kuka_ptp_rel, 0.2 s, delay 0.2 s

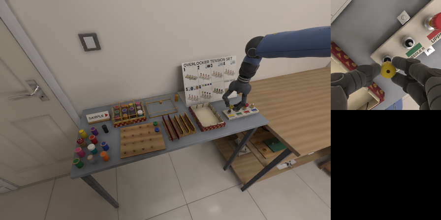R joints 115 43 -129 96 -66 15 -105, 807 -366 87, 0 1 -100, -41 -91 -1, 17, tips 0 -19 176, 15 19 177, -15 20 178. Torso joints 655. Base. Head 4 43. Camera 140 -1 655, 72 6 -69, 7 -100 0

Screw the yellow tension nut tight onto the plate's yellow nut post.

PTP_REL {A1 -0.91, A2 0.26, A3 1.00, A4 -0.26, A5 -0.53, A6 -0.56, A7 -0.32}
GRIP(1.7)
SET_torso({t1 1.2})
